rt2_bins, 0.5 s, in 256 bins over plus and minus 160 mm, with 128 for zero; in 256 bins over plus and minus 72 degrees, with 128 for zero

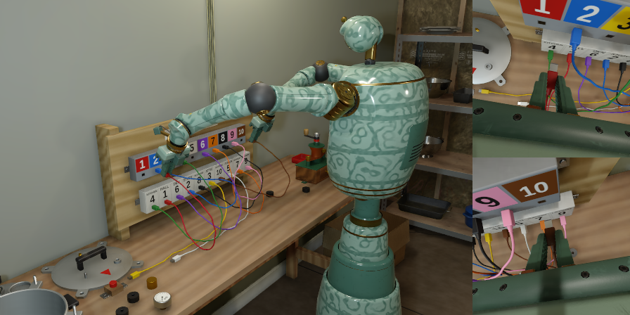R 519 74 278, 51 1 -86, 0 -100 -1, 14. L 482 613 286, 50 -3 -86, -6 -100 0, 14. Base. Camera -654 1543 818, 62 -72 -32, -76 -65 -2

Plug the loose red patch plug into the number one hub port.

0 140 132 127 128 128 129 255 165 148 120 129 128 133 254 128 128 128
